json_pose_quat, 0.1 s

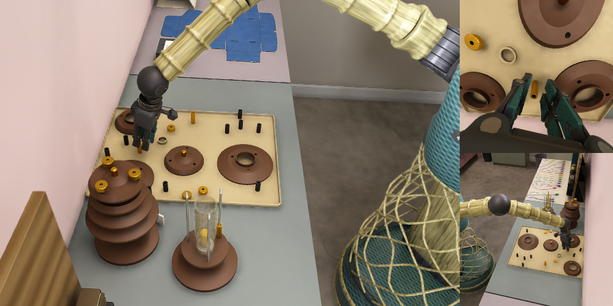R 894 -558 864, 15 -15 -98, 71 70 0, 28. Base. Camera 1189 420 1765, -39 -62 -69, -87 49 5
{"arm": {"position": [0.894, -0.558, 0.864], "rotation": [0.099, 0.383, 0.918, -0.039], "gripper": 0.028}, "base": [0.000, 0.000, 0.000]}

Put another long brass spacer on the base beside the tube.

{"arm": {"position": [0.894, -0.559, 0.854], "rotation": [0.099, 0.382, 0.918, -0.043], "gripper": 0.021}}
